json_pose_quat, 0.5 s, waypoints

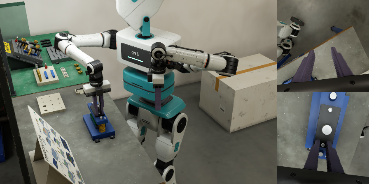R 393 -43 977, 0 0 -100, -90 43 0, 17. L 350 299 1136, 0 0 -100, 78 62 0, 44. Base. Camera 1433 1108 1994, -66 -56 -51, -64 77 -2
{"right": {"position": [0.393, -0.043, 0.977], "rotation": [0.001, 0.532, -0.847, -0.002], "gripper": 0.017}, "left": {"position": [0.350, 0.299, 1.136], "rotation": [0.001, 0.434, 0.901, 0.002], "gripper": 0.044}, "base": [0.000, 0.000, 0.000]}

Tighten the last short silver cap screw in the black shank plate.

{"right": {"rotation": [0.001, 0.411, -0.912, 0.000], "gripper": 0.000}, "left": {"rotation": [0.002, 0.434, 0.901, 0.002]}}
